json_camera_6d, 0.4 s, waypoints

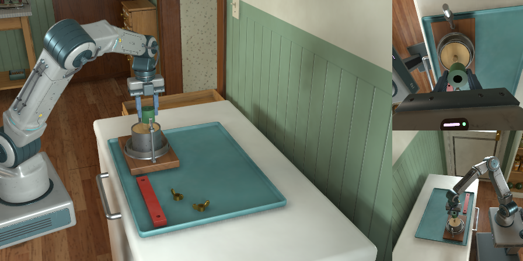R -159 -60 1547, 1 89 45, 95 -15 27, 43. Camera 826, -2 -89 -45
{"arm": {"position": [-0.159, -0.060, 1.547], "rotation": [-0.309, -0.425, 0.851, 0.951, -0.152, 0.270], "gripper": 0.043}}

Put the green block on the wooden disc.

{"arm": {"position": [-0.172, -0.056, 1.574], "rotation": [-0.310, -0.425, 0.851, 0.951, -0.153, 0.270], "gripper": 0.033}}
